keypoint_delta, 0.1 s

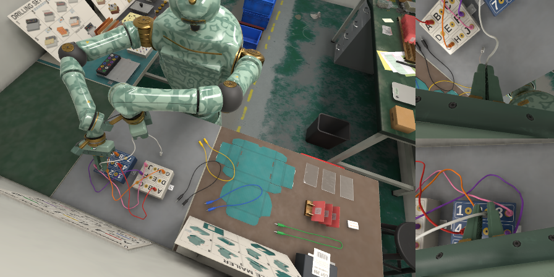R -387 777 250, -5 84 -54, -100 0 10, 10. L -197 635 331, 0 100 0, -32 0 95, 2. Base. Camera 875, 5 89 45, 100 -6 0

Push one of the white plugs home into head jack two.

R500500499489499502510499500 L500500500501500496498500504 B500500500
